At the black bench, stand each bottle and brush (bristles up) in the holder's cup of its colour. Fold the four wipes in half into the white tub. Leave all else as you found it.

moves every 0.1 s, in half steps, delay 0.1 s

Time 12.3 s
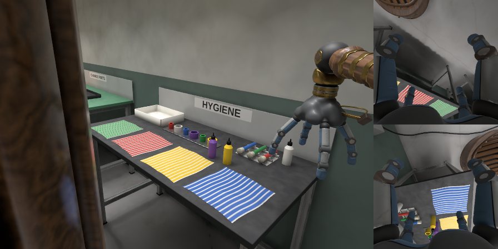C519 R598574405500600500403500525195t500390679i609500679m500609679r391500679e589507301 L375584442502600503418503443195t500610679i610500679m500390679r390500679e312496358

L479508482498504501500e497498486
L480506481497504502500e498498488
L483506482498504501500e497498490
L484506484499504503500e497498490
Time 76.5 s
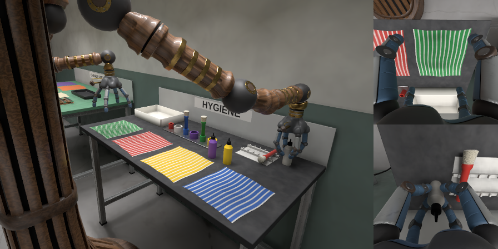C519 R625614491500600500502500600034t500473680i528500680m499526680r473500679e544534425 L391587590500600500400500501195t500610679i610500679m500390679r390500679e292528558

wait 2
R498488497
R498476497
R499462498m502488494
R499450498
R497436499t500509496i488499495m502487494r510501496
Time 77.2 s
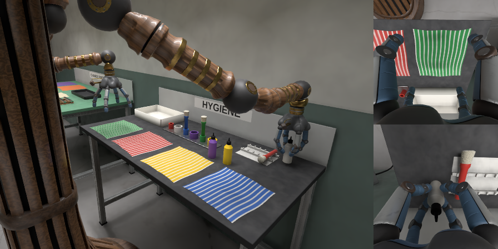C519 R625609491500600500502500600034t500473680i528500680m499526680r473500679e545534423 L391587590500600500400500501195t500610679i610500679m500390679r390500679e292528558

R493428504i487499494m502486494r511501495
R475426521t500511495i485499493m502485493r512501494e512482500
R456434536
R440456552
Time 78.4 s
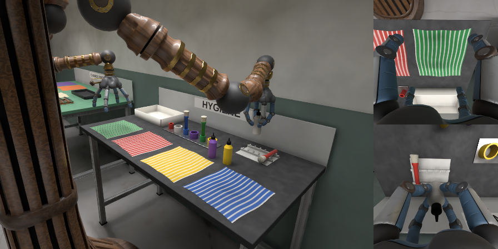C519 R592586521501600500502500600033t500473679i528500680m500526680r474500679e540537432 L391587590500600500400500501195t500610679i610500679m500390679r390500679e292528558

R427492566
R426490564
R426490564
R428490563e484490550
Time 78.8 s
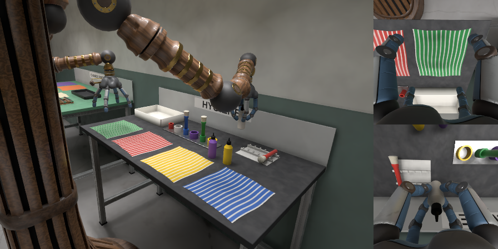C519 R578585534501600500502500600033t500473679i528500680m500526680r474500679e536539442 L391587590500600500400500501195t500610679i610500679m500390679r390500679e292528558

R428490563e484488550
R425492562e479490553
R425492562e476490555
R424492561e474490556
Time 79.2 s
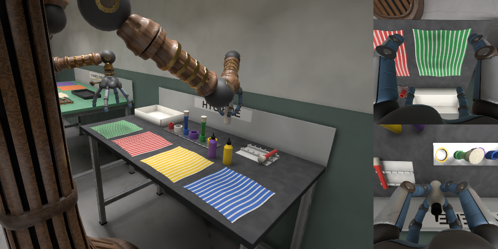C519 R559583551501600500502500600033t500473679i528500680m500526680r474500679e532537453 L391587590500600500400500501195t500610679i610500679m500390679r390500679e292528558

R423494559e473488554
R421494560
R420494558
R421498555
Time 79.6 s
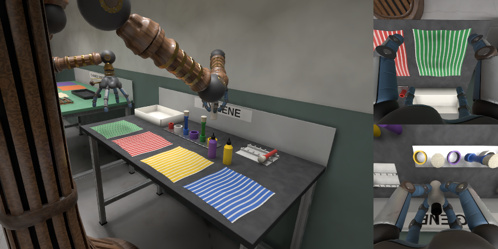C519 R542582565501600500502500600033t500473679i528500680m500526680r474500679e526535464 L391587590500600500400500501195t500610679i610500679m500390679r390500679e292527558

R421498555
R421498555
R419496556
R419496556
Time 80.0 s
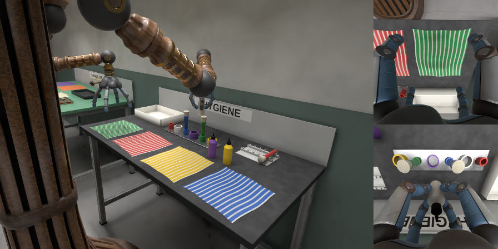C519 R525582578500600500502500600033t500473679i528500680m500526680r474500679e517533476 L391587590500600500400500501195t500610679i610500679m500390679r390500679e292528558

R420498554i485500493r511499495e458474556
R418504541e459482546
R416510526e460496531
R426526498
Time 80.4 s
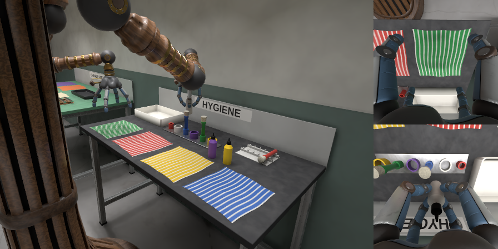C519 R509583590500600500502500600033t500473679i528500680m500526680r474500679e508528487 L391587590500600500400500501195t500610679i610500679m500390679r390500679e292528558

R442538475
R464548472
R481552483
R493548492
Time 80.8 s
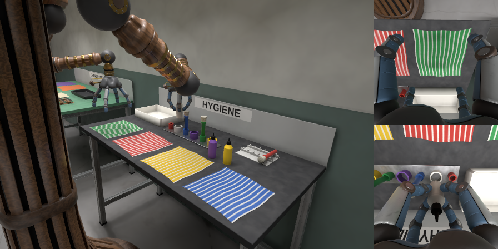C519 R494591588501600500502500600033t500473679i528500680m500526680r474500679e503536485 L391587590500600500400500501195t500610679i610500679m500390679r390500679e292528558

R498538497
R499528498
R500520496
R500508496
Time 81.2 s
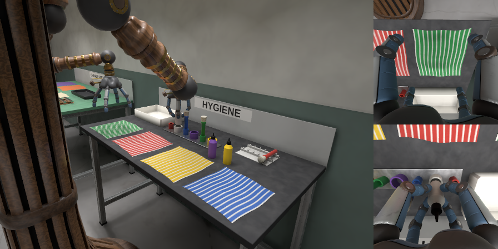C519 R493601588500600500502500600033t500473679i528500680m500526680r474500679e501539484 L391587590500600500400500501195t500610679i610500679m500390679r390500679e292528558

hold
hold
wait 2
R501498497
R501502497
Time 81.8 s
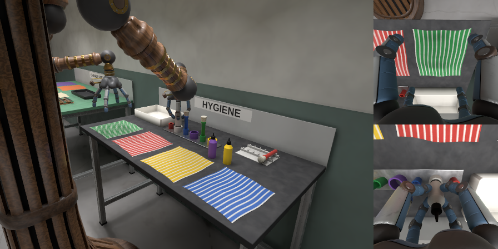C519 R493602588500600500502500600033t500473679i528500680m500526680r474500679e501540483 L391587590500600500400500501195t500610679i610500679m500390679r390500679e292528558

R501504497
R499506498
R499508498
R500508496
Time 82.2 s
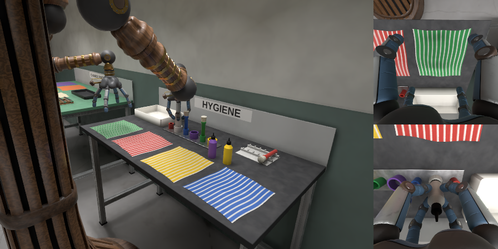C519 R493603588500600500502500600033t500473679i528500680m500526680r474500679e500540483 L391587590500600500400500501195t500610679i610500679m500390679r390500679e292528558

R500506496
R501506497
R501504497
R500502496
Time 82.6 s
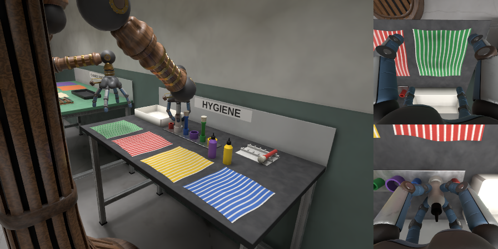C519 R493606588500600500502500600033t500473679i528500680m500526680r474500679e500540483 L391587590500600500400500501195t500610679i610500679m500390679r390500679e292528558

Rt501510495i484500492m502486494r510499495
hold
hold
R499502498
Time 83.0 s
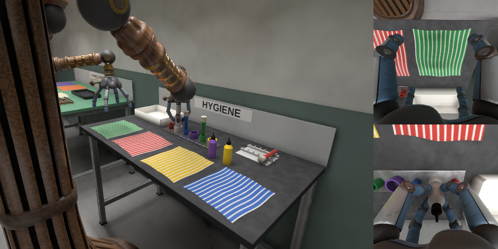C519 R493606588500600500502500600033t500473679i528500680m500526680r474500679e500540483 L391587590500600500400500501195t500610679i610500679m500390679r390500679e292528558

R499506498
R500510496
R500512496
R500514496
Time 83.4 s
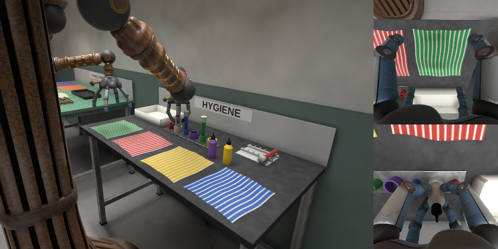C519 R493608588500600500502500600033t500473679i528500680m500526680r474500679e499541483 L391587590500600500400500501195t500610679i610500679m500390679r390500679e292528558

R501512497
R501510497
R499506498
R498502497
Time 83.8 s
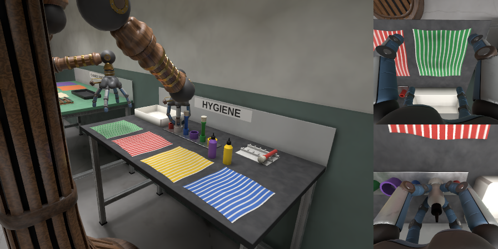C519 R493612588500600500502500600033t500473679i528500680m500526680r474500679e499541483 L391587590500600500400500501195t500610679i610500679m500390679r390500679e292528558

hold
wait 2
R501498497t500505498i492499497m501493497r505500498
Rt500500501i499500500m500499500r501500500
Rt500499500i501500500m500501500r499500500
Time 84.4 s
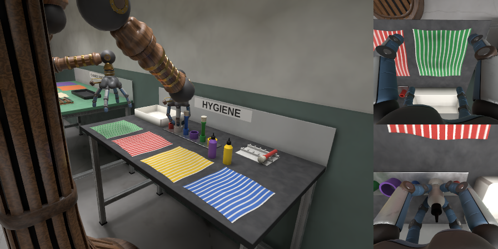C519 R493612588500600500502500600034t500473679i528500680m500526680r474500679e498542483 L391587590500600500400500501195t500610679i610500679m500390679r390500679e292528558

Rt500499500i501500500m500502500r499500500
Rt500498499i502500499m500502499r498500499
Rt500498499i503500499m500502499r497500499
Rt500492499i507500499m500509499r492500499
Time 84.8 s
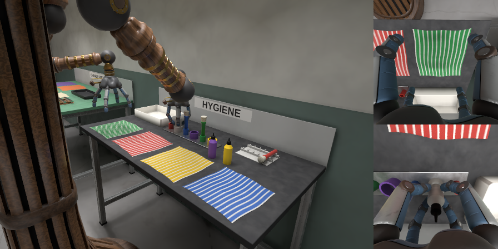C519 R493612588500600500502500600038t500471680i530500680m499529680r471500679e498542483 L391587590500600500400500501195t500610679i610500679m500390679r390500679e292528558

Rt500491500i509500500m500511500r490500501
Rm501508500r493500501
hold
hold
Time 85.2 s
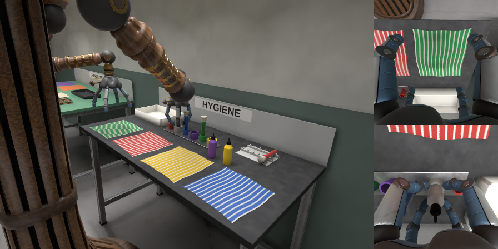C519 R493612588500600500502500600058t500461679i538500679m500539680r462500679e498542483 L391587590500600500400500501195t500610679i610500679m500390679r390500679e292528558

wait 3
R500488496t500499500r498500500
R500474496
R501460497
R499450498e512480509
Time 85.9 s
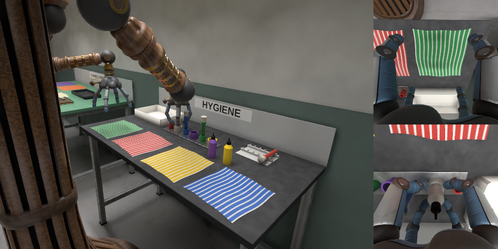C519 R493609588500600500502500600059t500460679i539500679m500539679r461500679e499541483 L391587590500600500400500501195t500610679i610500679m500390679r390500679e292528558

R500436496
R501424497
R503410496
R507404492
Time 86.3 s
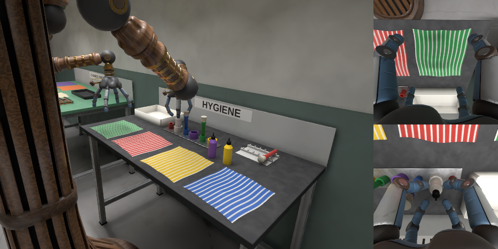C519 R493598588501600501502499600059t500460679i539500679m500539679r460500679e502538484 L391587590500600500400500501195t500610679i610500679m500390679r390500679e292528558

R527412478
R550428463
R569458448e545494470
R582486441e557496455
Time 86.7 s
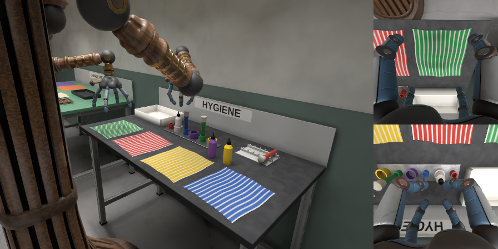C519 R497579585501600501502499600059t500460679i539500679m500539679r460500679e508534482 L391587590500600500400500501195t500610679i610500679m500390679r390500679e292528558

R585502439e571486447
R584506437e582472441
R584506437e582462438
R584506437498502501500e569468439
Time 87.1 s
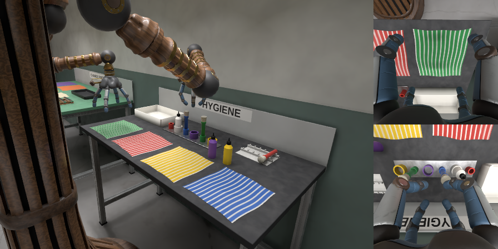C519 R517576571501600501502499600059t500460679i539500679m500539679r460500679e524532470 L391587590500600500400500501195t500610679i610500679m500390679r390500679e292528558

R584504437e549486443
R582506438e533500445
R582506438e528502448
R583506440
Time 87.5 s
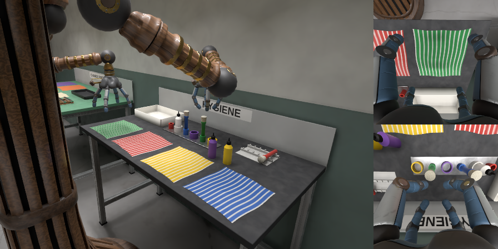C519 R535578558500600500503500600059t500460679i539500679m500539679r460500679e536529455 L391587590500600500400500501195t500610679i610500679m500390679r390500679e292528558

R582508438
R580508435
R579510433
R577512432e519500448
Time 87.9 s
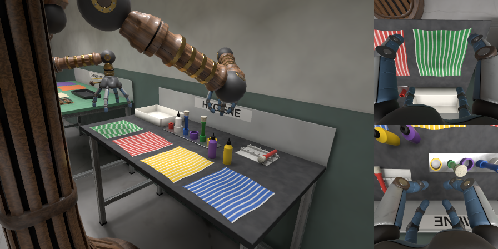C519 R553580545500600500502500600059t500460679i539500679m500539679r460500679e541531443 L391587590500600500400500501195t500610679i610500679m500390679r390500679e292528558

R576514430500502500500e519498448
R576514430e513500449
R573516430e510500453
R573516430e511498455
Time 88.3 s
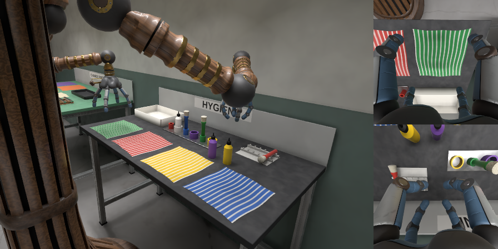C519 R570583530500600500503500600059t500460679i539500679m500539679r460500679e545532430 L391587590500600500400500501195t500610679i610500679m500390679r390500679e292528558

R575516429e511498457
R575514429e510496460
R573514430e509492463
R573518430
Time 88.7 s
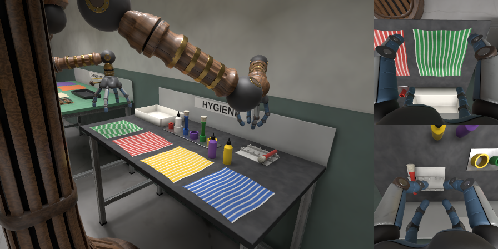C519 R585587517500600500503500600059t500460679i539500679m500539679r460500679e547531419 L391587590500600500400500501195t500610679i610500679m500390679r390500679e292528558

R569528434
R561540441
R542556461
R519566480
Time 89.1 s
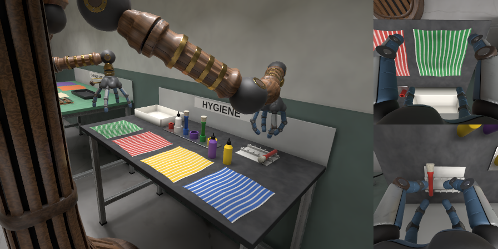C519 R602594501499600500503500600059t500460679i539500679m500539679r460500679e547531412 L391587590500600500400500501195t500610679i610500679m500390679r390500679e292528558

R503564494
R499552498e493510508
R497538499
R499526498
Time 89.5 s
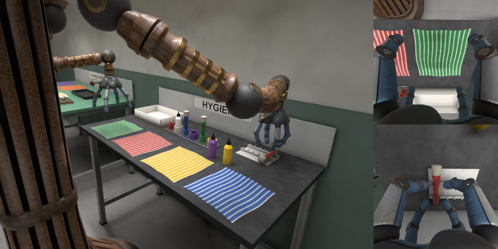C519 R605608498499600500503500600059t500460679i539500679m500539679r460500679e545535412 L391587590500600500400500501195t500610679i610500679m500390679r390500679e292528558

R497512499
hold
hold
hold
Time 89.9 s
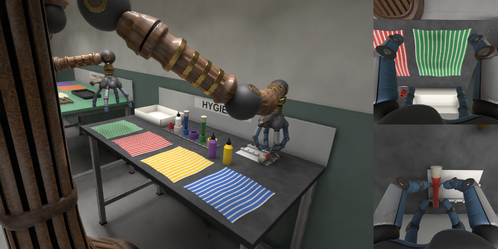C519 R605611498500600500503500600059t500460679i539500679m500539679r460500679e544536413 L391587590500600500400500501195t500610679i610500679m500390679r390500679e292528558

R499504498
R499508498
R499512498
R499516498
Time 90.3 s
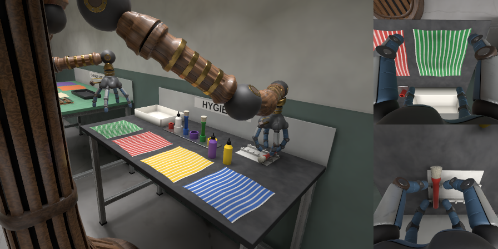C519 R605613498500600500503500600059t500460679i539500679m500539679r460500679e544536413 L391587590500600500400500501195t500610679i610500679m500390679r390500679e292528558

R499522498
R499526498500502500500
R499524498
R497520499
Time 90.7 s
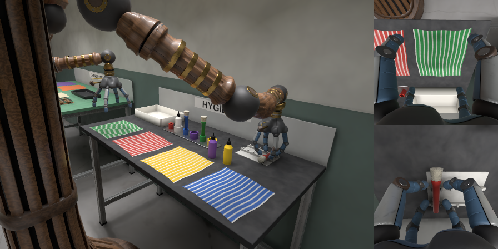C519 R605618498500600500504500600059t500460679i539500679m500539679r460500679e543538414 L391587590500600500400500501195t500610679i610500679m500390679r390500679e292528558

R497514499
R499510498
hold
hold
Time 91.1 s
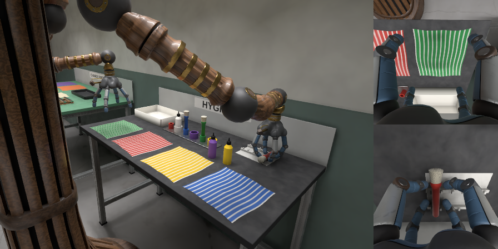C519 R605621499500600500504500600059t500460679i539500679m500539679r460500679e542539415 L391587590500600500400500501195t500610679i610500679m500390679r390500679e292528558

hold
Rt500506500i494500500m500493500r506500500
hold
Rt500506499i494500499m500493499r506500499
Rt500506499i494500499m500493499r506500499
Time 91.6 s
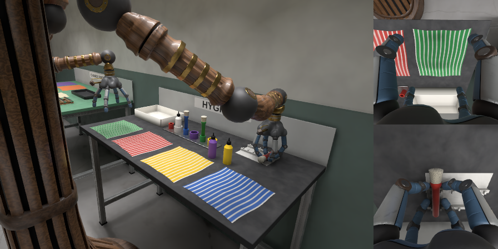C519 R605621499500600500504500600048t500466679i534500679m500534680r465500679e542539415 L391587590500600500400500501195t500610679i610500679m500390679r390500679e292528558

Rt500505500i494500500m500494500r505500500
Rt500504500m500495500r504500500
Rt500504500i495500500m500495500r505500500
Rt500505500i494500500m500494500r505500500
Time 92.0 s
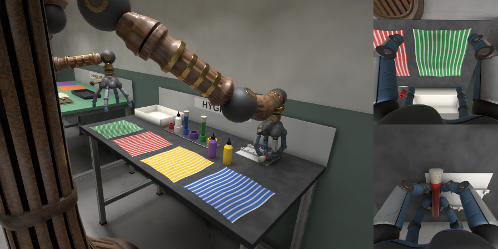C519 R605621499500600500504500600036t500472679i528500679m500527679r470500679e542539415 L391587590500600500400500501195t500610679i610500679m500390679r390500679e292528558

Rt500505500i494500499m500499499r505500500
Rt500501499i498499498m499497498r501500499
Rt500505497i492499495m499490495r507500496
Rt500509495i486498493m499483493r514501493
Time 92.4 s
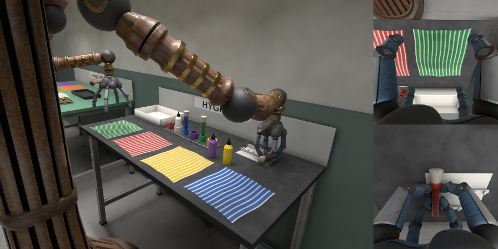C519 R605621499500600500504500600032t500474679i526501679m501525679r473499679e542539415 L391587590500600500400500501195t500610679i610500679m500390679r390500679e292528558

Rt500512494i483499492m499481491r517501492
Ri484498492m498484492r515502492
Ri486496493m497486492r514504493
Rm496486492r513505493
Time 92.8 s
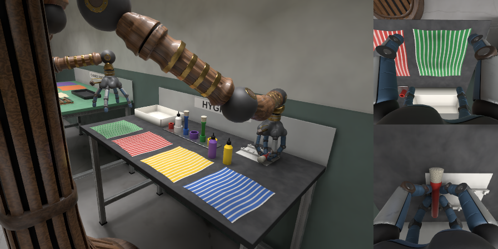C519 R605621499500600500504500600026t500475678i522502677m502521678r477497677e542539415 L391587590500600500400500501195t500610679i610500679m500390679r390500679e292528558

Ri486495493
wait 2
R499490498i486494493m495487493r513506494
R499478498
R499466498t500511494i486493493m494486493r513507493
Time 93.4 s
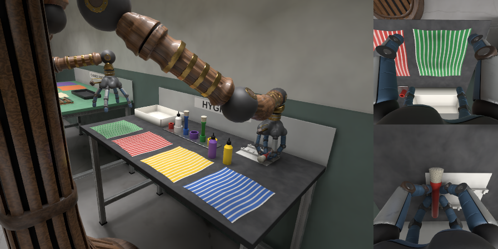C519 R605620499500600500504500600026t500475678i522502677m502521678r477497677e542539415 L391587590500600500400500501195t500610679i610500679m500390679r390500679e292528558

R498456497
R496444497502496499500i487492493
R496436500503490496500e513480482
R492438502505480493500e511484475
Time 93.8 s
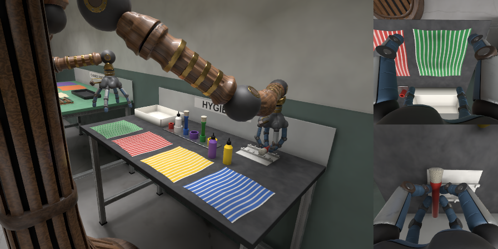C519 R604609499501600501502499600026t500476678i522502677m502521678r477498677e544537413 L391587590500600500400500501195t500610679i610500679m500390679r390500679e292528558

R489442504509472491500i486491493m493486492r513507493e506492469
R485450506509468488500e502498467
R483454507508468486500i487490493r513508493e501498470
R477460513508470486500e500500475
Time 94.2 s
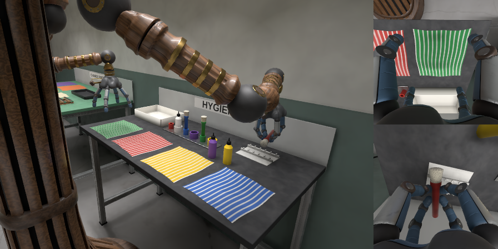C519 R602597501509599508480494598026t500475678i522502677m502521678r477498677e545535405 L391587590500600500400500501195t500610679i610500679m500390679r390500679e292528558

R473464517508470486500
R468468520506468485500i487489493m492486493r513509493
R466468521506468485500
R462470526506470485500
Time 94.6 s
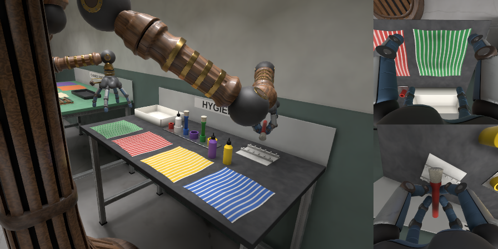C519 R596589505518597516457493590026t500475678i523501677m502521678r477498677e545536399 L391587590500600500400500501195t500610679i610500679m500390679r390500679e292528558

R458472528505470484500
R455474530504470482500m491486492
R454472532504470482500
R449474535503472480500e504492500
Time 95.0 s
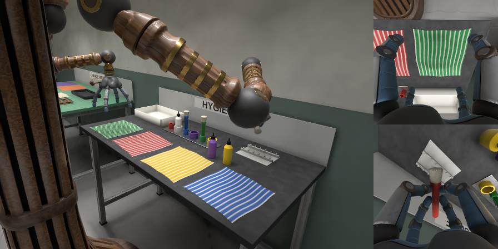C519 R587583512526594524437498577026t500475678i523501677m502521678r477498677e544536396 L391587590500600500400500501195t500610679i610500679m500390679r390500679e292528558

R447476536503472480500
R444478540503472480500t501511494m490486493r513510493
R443480541500472479500
R441480542499472478500
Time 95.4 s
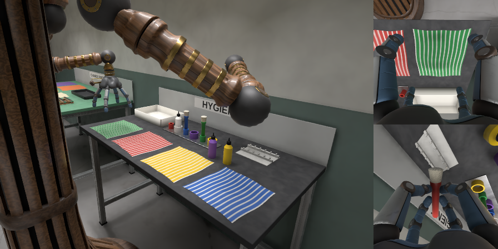C519 R576578521534588531422508562027t500475678i523502677m502522678r477498677e545535396 L391587590500600500400500501195t500610679i610500679m500390679r390500679e292528558

R439480543499472478500
R436484545499472478500
R436484545499474478500t501511494m489486492r513510493
R434484546499474478500
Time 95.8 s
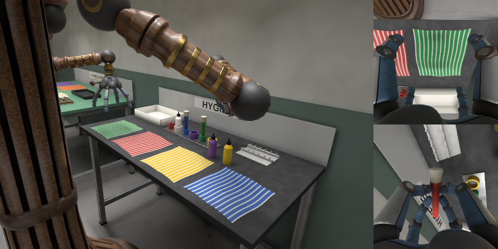C519 R563574532542582538413524544027t500475678i523502677m502522678r477498677e547533402 L391587590500600500400500501195t500610679i610500679m500390679r390500679e292528558

R434486546498474476500e511480549
R435488548497476474500e511478558
R437488547497478474500
R445492537498482480500
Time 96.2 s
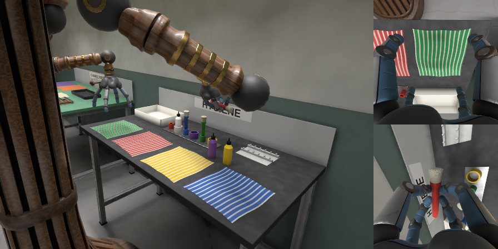C519 R549571543549574545413541527027t500475678i523502677m502522678r477498677e549529412 L391587590500600500400500501195t500610679i610500679m500390679r390500679e292528558

R461494524498486488500
R483496510499492494500
R496498500
hold
